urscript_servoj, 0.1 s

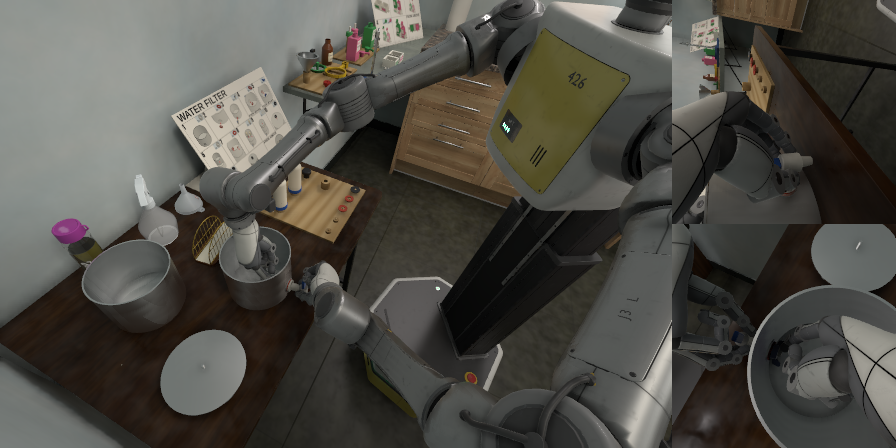R joints 66 9 -66 52 83 -84 -1, 611 23 86, -58 -35 -73, 32 73 -61, 0, tips 27 86 101, 31 112 133, 5 43 70, -11 40 63. L joints 53 53 -101 101 10 3 -13, 555 92 45, 60 -31 -74, 49 87 3, 13, tips 16 -36 134, 25 -67 135, 7 -63 134, -11 -47 60. Torso joints 784. Base. Camera 572 485 710, -13 -67 -73, -99 10 9
servoj([1.1603, 0.1594, -1.1481, 0.9144, 1.4520, -1.4698, -0.0206]) # right
rq_move(255) # right
set_thumb([0.027, 0.086, 0.101]) # right
set_index([0.031, 0.112, 0.133]) # right
set_middle([0.005, 0.043, 0.070]) # right
set_ring([-0.011, 0.040, 0.063]) # right
servoj([0.9296, 0.9269, -1.7560, 1.7685, 0.1667, 0.0522, -0.2255]) # left
rq_move(223) # left
set_thumb([0.016, -0.036, 0.134]) # left
set_index([0.025, -0.067, 0.135]) # left
set_middle([0.007, -0.063, 0.134]) # left
set_ring([-0.011, -0.047, 0.060]) # left
set_torso([0.784])
set_base([0.000, 0.000, 0.0000])

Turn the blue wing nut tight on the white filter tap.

servoj([1.1606, 0.1399, -1.1582, 0.8826, 1.4459, -1.4666, -0.0258]) # right
set_thumb([0.028, 0.085, 0.102]) # right
set_index([0.029, 0.132, 0.125]) # right
set_middle([0.006, 0.043, 0.069]) # right
servoj([0.9325, 0.9285, -1.7574, 1.7719, 0.1659, 0.0529, -0.2251]) # left
rq_move(254) # left
set_thumb([0.013, -0.063, 0.123]) # left
set_index([0.023, -0.049, 0.128]) # left
set_middle([0.007, -0.056, 0.130]) # left
